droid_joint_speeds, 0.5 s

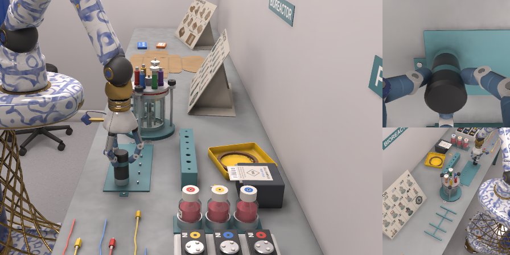R joints 36 40 4 107 -5 33 -97, 434 -249 88, 0 0 -100, 39 92 0, 36, tips 0 -27 146, 22 13 146, -21 12 146. Torso joints 579. Base. Camera 705 -1297 668, -7 91 -41, 100 9 3

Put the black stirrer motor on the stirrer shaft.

[-0.21, -0.47, 0.05, 0.20, 0.03, 0.27, 0.24, 0.86, 0.000, 0.013, -0.007, -0.014, -0.007, -0.013, 0.014, -0.006, -0.014, 0.000, 0.000, 0.000, 0.000]
